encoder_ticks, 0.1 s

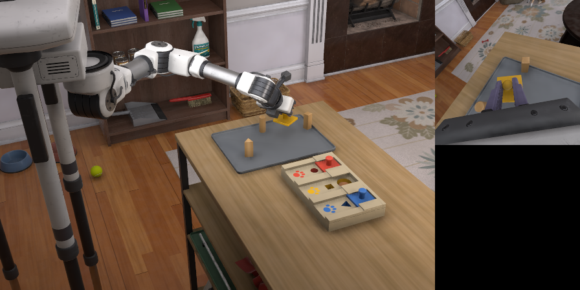R joints -63 86 98 106 143 87 -96, 825 208 86, 48 55 -68, 75 -66 0, 21. Torso joints 633. Base. Camera 374 -1357 966, 12 84 -53, 99 -16 -4
1331,3023,3160,3249,3675,3041,957,21,633,0,0,2048

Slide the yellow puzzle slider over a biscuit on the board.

1352,3030,3149,3279,3667,3060,955,19,633,0,0,2048
